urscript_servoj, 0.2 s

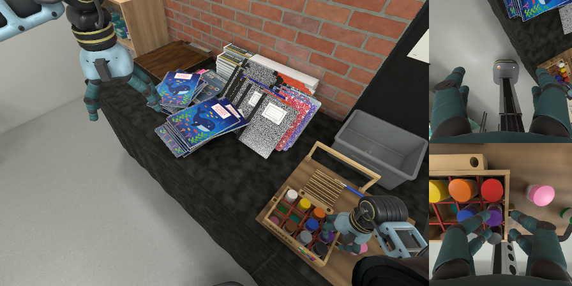R joints -42 22 27 118 -146 84 -48, 217 -428 98, 0 0 -100, -81 -59 0, 31, tips 19 -24 131, 19 24 131, -19 23 131, -19 -24 131. L joints 110 26 -94 82 -72 97 -34, 504 96 486, 0 0 -100, 0 -100 0, 112, tips 19 66 131, 19 -66 131, -19 -66 131, -19 66 131. Torso joints 824. Base. Camera 128 -17 778, 62 -13 -78, -21 -98 0
servoj([-0.7312, 0.3884, 0.4758, 2.0529, -2.5445, 1.4735, -0.8344]) # right
rq_move(184) # right
set_thumb([0.019, -0.024, 0.131]) # right
set_index([0.019, 0.024, 0.131]) # right
set_middle([-0.019, 0.023, 0.131]) # right
set_ring([-0.019, -0.024, 0.131]) # right
servoj([1.9273, 0.4589, -1.6434, 1.4349, -1.2653, 1.6997, -0.5865]) # left
rq_move(0) # left
set_thumb([0.019, 0.066, 0.131]) # left
set_index([0.019, -0.066, 0.131]) # left
set_middle([-0.019, -0.066, 0.131]) # left
set_ring([-0.019, 0.066, 0.131]) # left
set_torso([0.824])
set_base([0.000, 0.000, 0.0000])

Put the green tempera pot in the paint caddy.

servoj([-0.8839, 0.3564, 0.6144, 2.0720, -2.4493, 1.4118, -0.9477]) # right
rq_move(182) # right
set_thumb([0.019, -0.023, 0.131]) # right
servoj([1.9273, 0.4593, -1.6435, 1.4360, -1.2656, 1.6991, -0.5860]) # left
set_base([0.000, 0.000, 0.0006])
